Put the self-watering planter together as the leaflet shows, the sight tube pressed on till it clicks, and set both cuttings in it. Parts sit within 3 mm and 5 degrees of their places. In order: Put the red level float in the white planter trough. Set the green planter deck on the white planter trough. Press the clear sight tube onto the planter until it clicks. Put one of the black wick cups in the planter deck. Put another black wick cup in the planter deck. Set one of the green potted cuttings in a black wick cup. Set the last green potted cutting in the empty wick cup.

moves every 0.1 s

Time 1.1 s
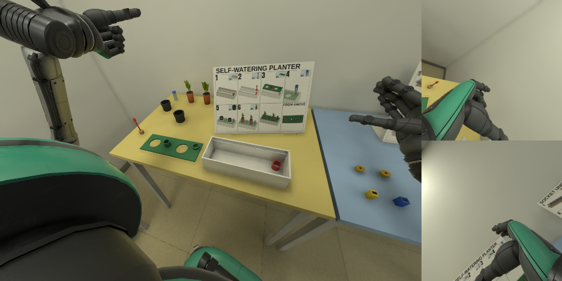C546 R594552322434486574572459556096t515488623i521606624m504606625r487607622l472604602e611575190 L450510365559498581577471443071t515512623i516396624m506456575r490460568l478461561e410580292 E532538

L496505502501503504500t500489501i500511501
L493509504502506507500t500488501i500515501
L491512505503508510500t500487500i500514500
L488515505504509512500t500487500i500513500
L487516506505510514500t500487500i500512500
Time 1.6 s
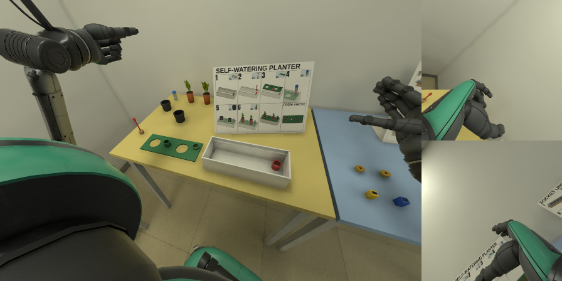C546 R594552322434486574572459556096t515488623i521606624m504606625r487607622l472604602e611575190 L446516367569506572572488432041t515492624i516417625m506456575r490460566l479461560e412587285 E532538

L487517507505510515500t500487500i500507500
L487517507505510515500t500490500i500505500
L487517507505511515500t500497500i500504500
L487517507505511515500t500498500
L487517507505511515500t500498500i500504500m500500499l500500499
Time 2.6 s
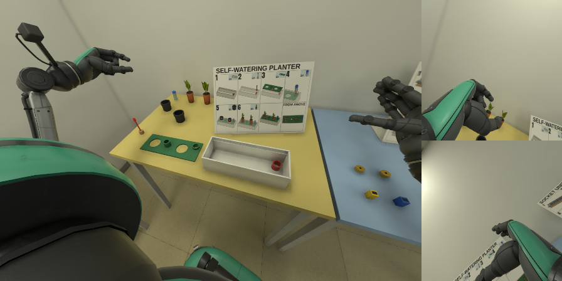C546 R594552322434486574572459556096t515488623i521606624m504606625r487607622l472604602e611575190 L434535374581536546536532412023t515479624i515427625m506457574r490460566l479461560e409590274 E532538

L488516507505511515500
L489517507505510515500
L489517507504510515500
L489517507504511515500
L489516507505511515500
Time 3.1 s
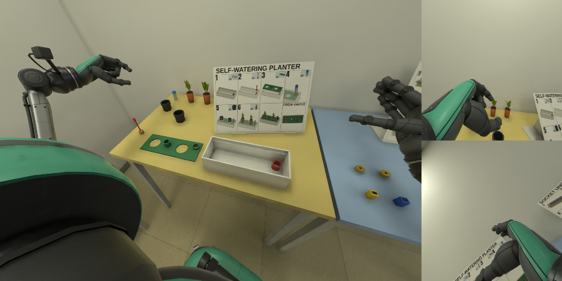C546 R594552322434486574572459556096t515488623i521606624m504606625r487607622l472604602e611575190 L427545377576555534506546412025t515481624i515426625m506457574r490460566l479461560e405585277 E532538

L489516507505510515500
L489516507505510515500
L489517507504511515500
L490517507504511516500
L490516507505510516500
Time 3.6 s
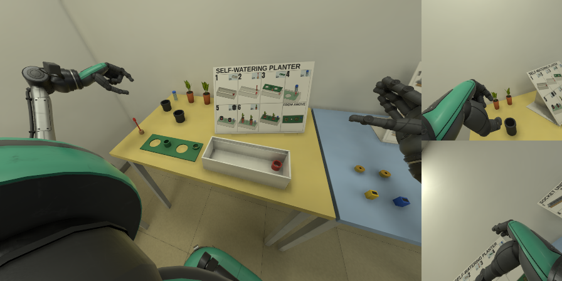C546 R594552322434486574572459556096t515488623i521606624m504606625r487607622l472604602e611575190 L420556381562574525472551419025t515481624i515426625m506457574r490460566l479461560e402579283 E532538

L490516506505510515500
L490517506505511515500
L490517506504511515500
L489517506504510515500
L490517506505510515500
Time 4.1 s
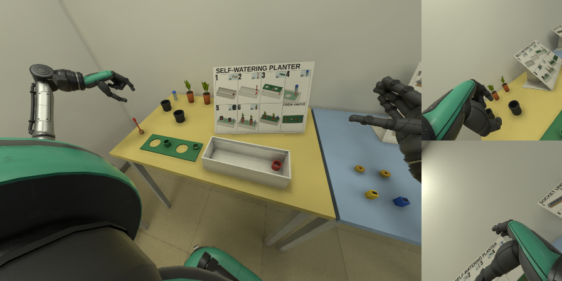C546 R594552322434486574572459556096t515488623i521606624m504606625r487607622l472604602e611575190 L414566385545587522443546432025t515481624i515426625m506457574r490460566l479461560e400571288 E532538

L490517506505511515500
L490517506505511515500
L490517506505510515500
L490517506505510516500e495484505
L490517506504511516500e497484506
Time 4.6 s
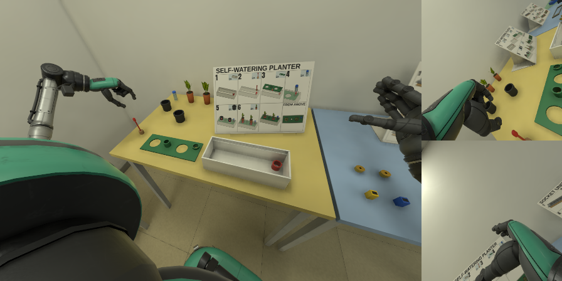C546 R594552322434486574572459556096t515488623i521606624m504606625r487607622l472604602e611575190 L409575388525594523422534448025t515481624i515426625m506457574r490460566l479461560e398563292 E532538

L490517506504511515500e500487507
L490517506505510515500e499489506
L490517505505510515500
L490517505505510515500
L491515505504509513500
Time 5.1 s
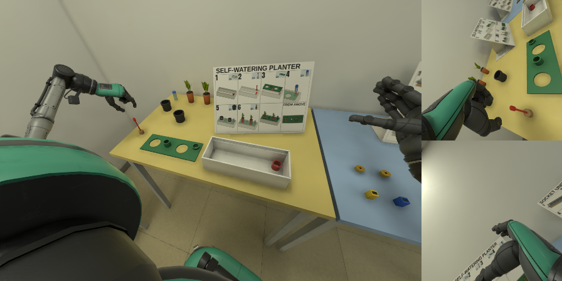C546 R594552322434486574572459556096t515488623i521606624m504606625r487607622l472604602e611575190 L402585391503596529406513467025t515481624i515426625m506457574r490460566l479461560e398557295 E532538

L493513504503508511500
L495510503503506508500
L496508502502505506500
L497505501501503504500
hold
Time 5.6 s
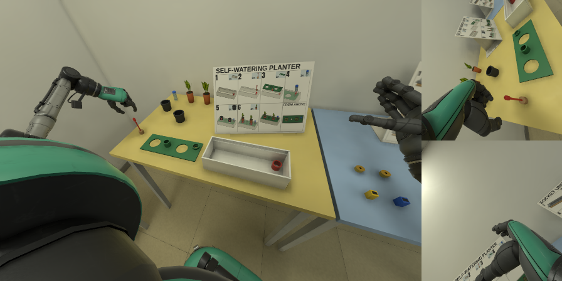C546 R594552322434486574572459556096t515488623i521606624m504606625r487607622l472604602e611575190 L399590393493594533402500478025t515481624i515426625m506457574r490460566l479461560e398555296 E532538

L500500500500500501500
hold
hold
L504498496
L509496490
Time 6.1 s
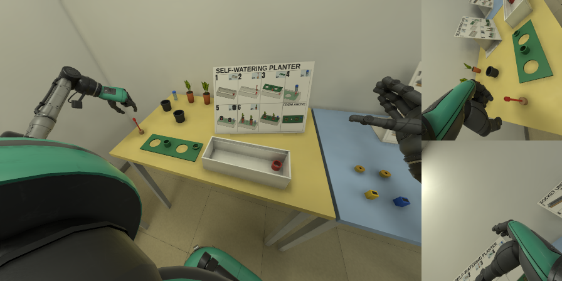C546 R594552322434486574572459556096t515488623i521606624m504606625r487607622l472604602e611575190 L400590393492594533402500478025t515481624i515426625m506457574r490460566l479461560e398556296 E532538

L511495487
L511495487
L508496490
hold
hold
hold
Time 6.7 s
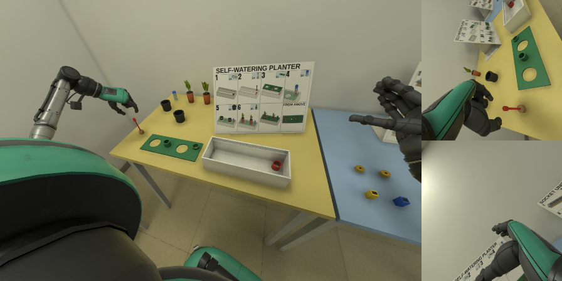C546 R594552322434486574572459556096t515488623i521606624m504606625r487607622l472604602e611575190 L404588387492594533402500478025t515481624i515426625m506457574r490460566l479461560e397562291 E532538

L500501500i500499500
L500508499t500495500i500504500
L500516499i500504500
L500517499
L499515500t500498500i500503500
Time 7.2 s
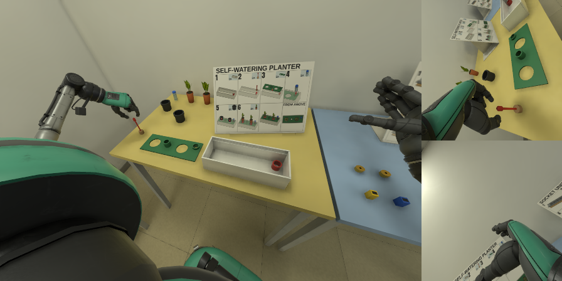C546 R594552322434486574572459556096t515488623i521606624m504606625r487607622l472604602e611575190 L404594387492594533402500478019t515476624i515429625m506457574r490460566l479461560e398564290 E532538

L500514500t500493499i501508499m500500499r500500499l500500499
L500513499t499500500i500501500m501500500r500499500l501500500
L500508499t500493499i500506499m500500499r500500499
Lt502481495i502518495m500500497r500500497l500500498
Lt500497500i500503500m499500500r500501500l500501500
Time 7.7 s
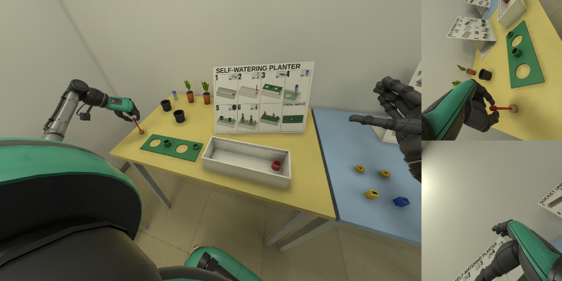C546 R594552322434486574572459556096t515488623i521606624m504606625r487607622l472604602e611575190 L404599387492594533402500478000t516464622i517442623m506457572r490460564l479461558e398566289 E532538

L500499500t499508502i499493502m500500502r500500501l500500501
Lt499513503i498488503m500500502
Lt500508501i499493501
Lt500502500i500498500
Lt500495500i500503500
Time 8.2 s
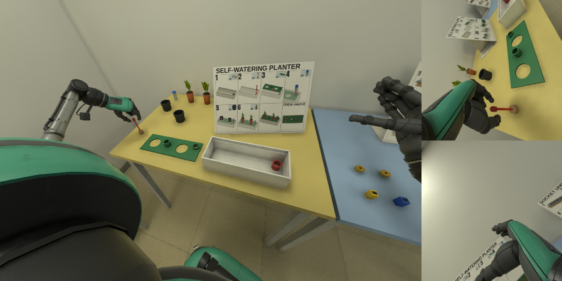C546 R594552322434486574572459556096t515488623i521606624m504606625r487607622l472604602e611575190 L404599387492594533402500478017t515476624i515430626m506457574r490460566l479461560e398566289 E532538

L500499500t500493500i500505500
L499497500i500506500
Lt500495500i500506500
Lt500495500i500506500
Li501506500
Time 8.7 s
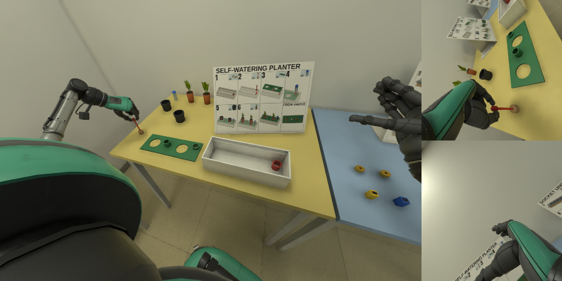C546 R594552322434486574572459556096t515488623i521606624m504606625r487607622l472604602e611575190 L404598387492594533402500478005t515467625i515438626m506457574r490460566l479461560e398566290 E532538

Lt500495500i501507500
Lt500495500i501506500
Lt500496498i500505498l500500499
Lt501491496i501508496m500500498r500500498l500500498
Lt501488495i502511495m500500497r500500497l501500497
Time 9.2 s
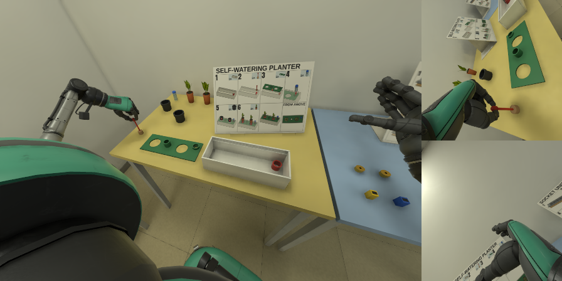C546 R594552322434486574572459556096t515488623i521606624m504606625r487607622l472604602e611575190 L404598387492594533402500478001t515465624i516442626m506457574r490460566l479461559e398566290 E532538

Lm500500497r500500497
Lm500500497r500500497l501499497
Lm500500497r500500497
L500499500m500500497r500500497l500500498
L502489499m500500497r500500497l500500498
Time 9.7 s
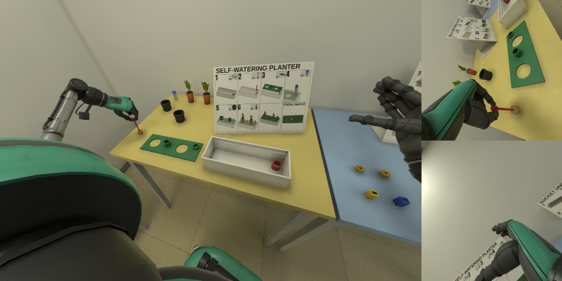C546 R594552322434486574572459556096t515488623i521606624m504606625r487607622l472604602e611575190 L404598387492594533402500478000t515464624i516442625m506456569r490460561l479460555e398566290 E532538

L506476498500501499500e496492500
L518471493500504500500m500500497r500499497l500499498e496494498
L532472487500507500500e498500496
L542474484500508500500m500500497l500499498e499503495
L545475482500509499500
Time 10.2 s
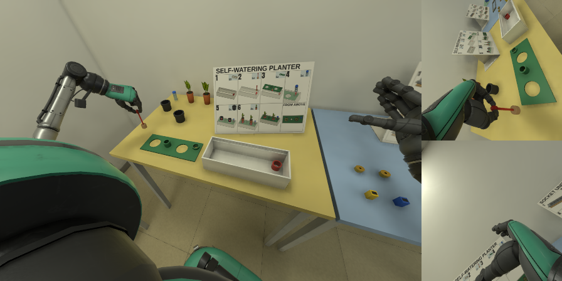C546 R594552322434486574572459556096t515488623i521606624m504606625r487607622l472604602e611575190 L419583381495594534401500488000t515464624i516442625m506456564r490459557l478459552e397565288 E532538

L547478481500510499500t502489497m500499498r499499499l500499499
L548479481499510499500
L549482481499510499500
L550485480500510499500r500498499
L551488480500511499500e500493505
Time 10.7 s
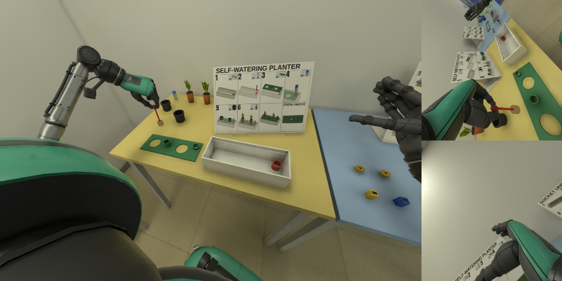C546 R594552322434486574572459556096t515488623i521606624m504606625r487607622l472604602e611575190 L442574371501594535400500505001t515464624i516442625m506455563r490458556l478458551e397565289 E532538

L552491480499512499500
L552495479499512500500
L552497480500512499500
L552498480500512499500
L552499480500512499500e500473514
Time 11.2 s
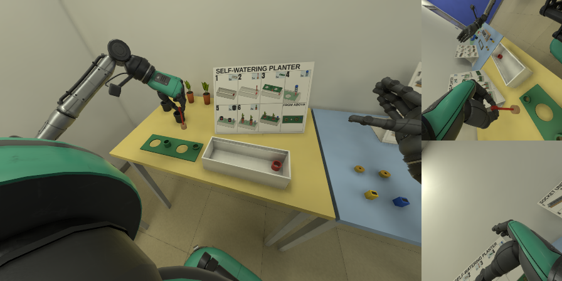C546 R594552322434486574572459556096t515488623i521606624m504606625r487607622l472604602e611575190 L471571360508594533404499526001t516464624i516442625m506455563r490457556l478458551e398558294 E532538

L549499481500512499500
L545499482500511498500
L542498484501510498500
L540500485501509499500e511421510
L541500486500508499500
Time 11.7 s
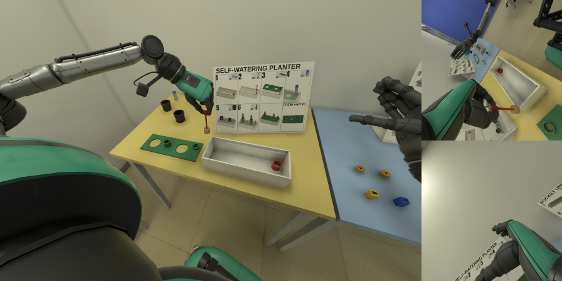C546 R594552322434486574572459556096t515488623i521606624m504606625r487607622l472604602e611575190 L497571349514594530411499546001t516464624i516442625m506455563r490457556l478458551e400526301 E532538

L547502483500510498500
L550502482500511498500
L552503481500511498500
L553504480500510499500
L553505480501509499500
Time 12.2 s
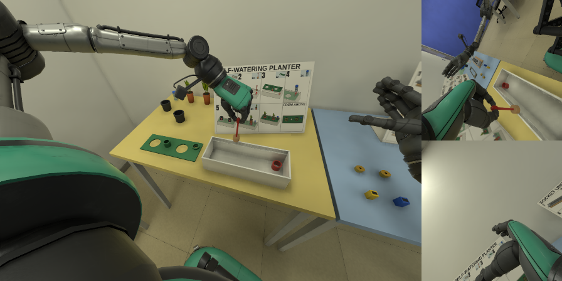C546 R594552322434486574572459556096t515488623i521606624m504606625r487607622l472604602e611575190 L521573339519594527420499561001t516464624i516442625m506455563r490457556l478458551e420507311 E532538

L553506480501509498500e543499521
L552507480500509498500e539509521
L549507481500508498500e538513519
L542506485500506498500e535508513
L533505488500505499500e531504508
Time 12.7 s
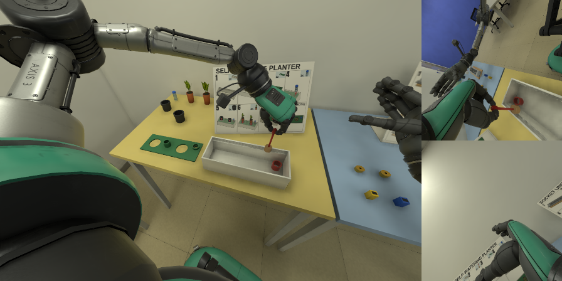C546 R594552322434486574572459556096t515488623i521606624m504606625r487607622l472604602e611575190 L547577328524594523430500572001t516464624i516442625m506455563r490457556l478458551e442509321 E532538

L520502492500503499500
L508500497
hold
hold
hold
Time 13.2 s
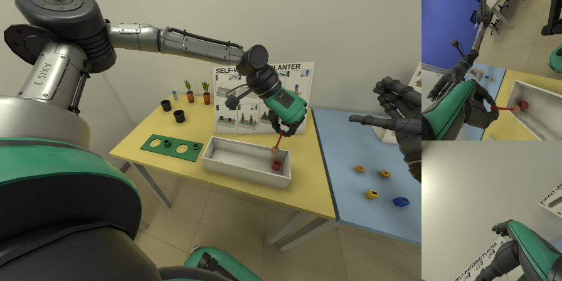C546 R594552322434486574572459556096t515488623i521606624m504606625r487607622l472604602e611575190 L552578327525594523432500574001t516464624i516442625m506455563r490457556l478458551e447509322 E532538

hold
L499507498502500497500
L497515496504500495500
L495520496506500494500
L494520495506500494500
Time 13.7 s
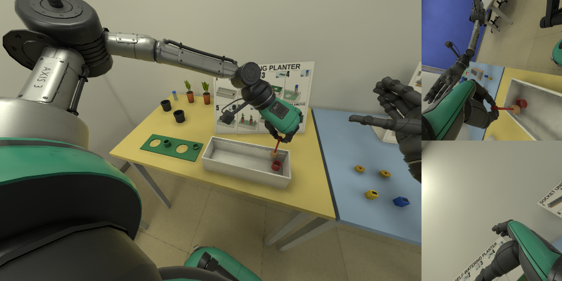C546 R594552322434486574572459556096t515488623i521606624m504606625r487607622l472604602e611575190 L551583326531591528432501574001t516464624i516442625m506455563r490457556l478458551e444511322 E532538

L494521495506500493500
L494521495507500493500
L494519495506500493500
L496515495505501494500
L497510497503501497500
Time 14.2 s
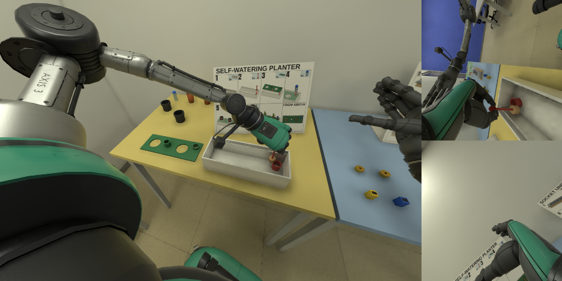C546 R594552322434486574572459556096t515488623i521606624m504606625r487607622l472604602e611575190 L549592323542583537433501574000t515464624i516443625m506455563r490457556l478458551e440514322 E532538

hold
Lt501494498i501506498
Lt500495498
Lt499501502i499499502m500501511r500503510l501503509
hold
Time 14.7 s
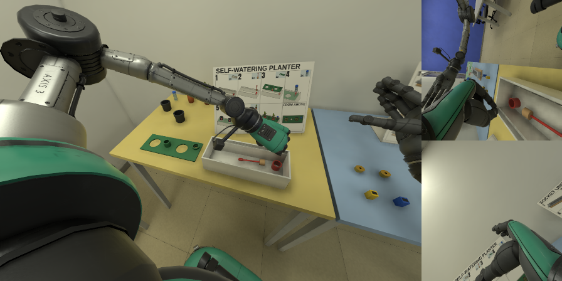C546 R594552322434486574572459556096t515488623i521606624m504606625r487607622l472604602e611575190 L549594323543582537433501574000t515460624i517447625m507457568r490459561l479460556e440514322 E532538

Lt500499501i500501501
Lt500499500l500500502
Lt501494498i501506498l500500499
Lt501490496i502510496m500500497r500500497l500500497
Lt501490497i501509497l501500497
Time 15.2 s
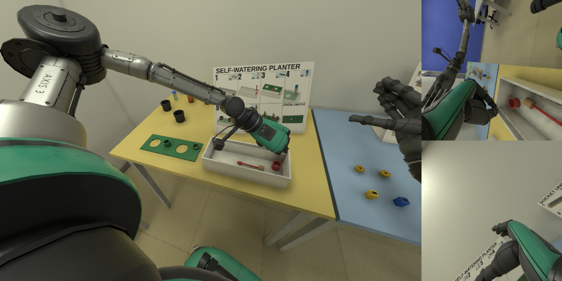C546 R594552322434486574572459556096t515488623i521606624m504606625r487607622l472604602e611575190 L549594323542582537433501574000t515459624i517448625m506456573r490460565l479461559e440514322 E532538

Lt500496499i500503499m500500497r500500497
Lm500500497r500500497l501499497
Lm500500497
Lt501497499r500499498l500499499
Li501503499l500499500
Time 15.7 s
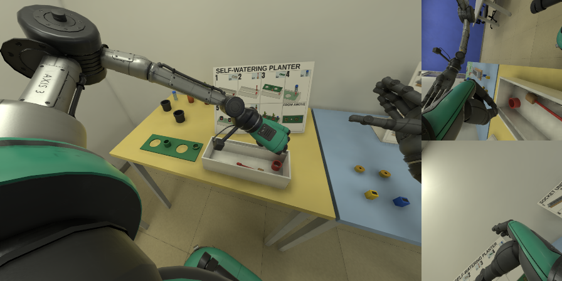C546 R594552322434486574572459556096t515488623i521606624m504606625r487607622l472604602e611575190 L549594323542582537433501574000t515459624i517448625m506456568r490460561l479460555e440514322 E532538

hold
hold
hold
hold
L498499501500499500500
L500500500500500500500
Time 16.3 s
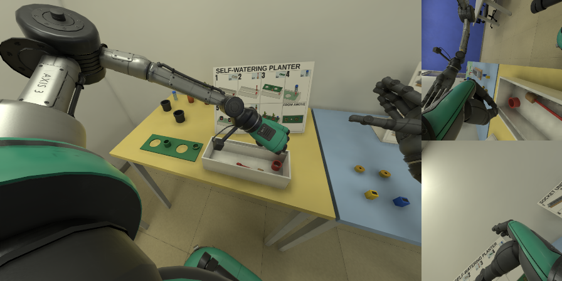C546 R594552322434486574572459556096t515488623i521606624m504606625r487607622l472604602e611575190 L548594323542583538433501574000t515459624i517448625m506456568r490459560l479459555e440514322 E532538

hold
hold
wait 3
L498499501500499500500
L493498506499497501500
L486496511498494502500
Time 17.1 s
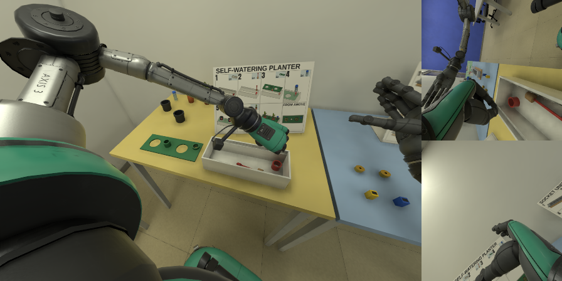C546 R594552322434486574572459556096t515488623i521606624m504606625r487607622l472604602e611575190 L548594324542583538432501573000t515459624i517448625m506456568r490459560l479459555e439514322 E532538

L478495516497491504500e480499494
L471494521495488505500e474502492
L465493524494485505500e469502489
L459492525492482505500e466504486
L454492524491478505500e461507482
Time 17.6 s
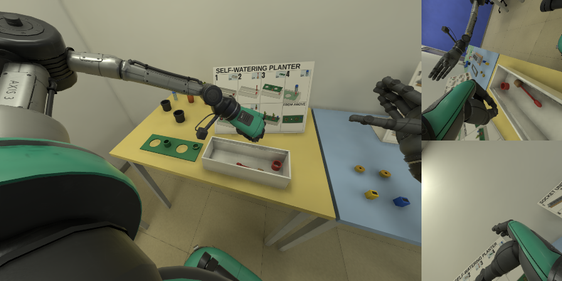C546 R594552322434486574572459556096t515488623i521606624m504606625r487607622l472604602e611575190 L530591335525589537416501554000t515459624i517448625m506456568r490459560l479459555e424515317 E532538

L451494521489475505500e461512480
L452495517487473504500t500497498e461519478
L454497513485471503500
L458501508484470502500
L464503504483469500500t500497499
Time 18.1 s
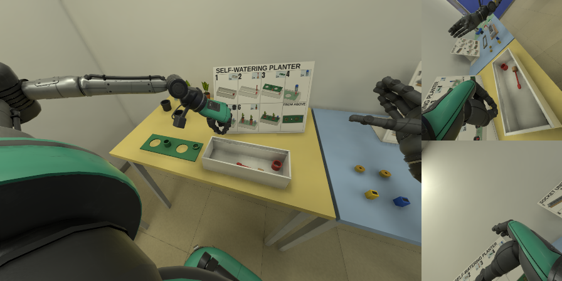C546 R594552322434486574572459556096t515488623i521606624m504606625r487607622l472604602e611575190 L505589343505598520400504506000t515460623i517448625m506456568r490459560l479459555e403527305 E532538

L473505498482469498500
L483506495482470497500e485549480
L493507492482471496500e495551485
L504505490482472494500e503552488
L512503489482474493500e511551492
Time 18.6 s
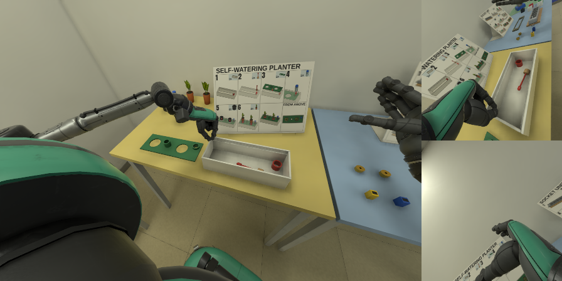C546 R594552322434486574572459556096t515488623i521606624m504606625r487607622l472604602e611575190 L498592340509599493411505456000t515460624i517448625m506456568r490459560l479459555e397555295 E532538

L519499489483477493500e518548496
L523497489485479493500e523544499
L526493489487481493500e526539501
L527491489488484493500e528534502
L527489490490486493500e528528503
